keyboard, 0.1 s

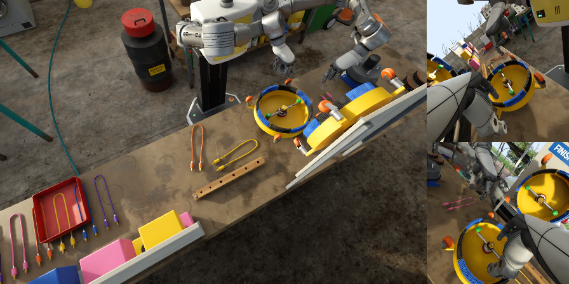R 336 767 759, -1 100 -2, 69 -1 -73, 36, tips 13 14 134, 17 87 135, 7 47 80, -11 44 71. L 577 787 741, -2 100 -3, 87 4 48, 35, tips 13 -15 133, 17 -86 135, 6 -47 80, -11 -43 71. Base. Camera 1024, 0 90 44, 100 0 0

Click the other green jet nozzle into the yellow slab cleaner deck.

esc
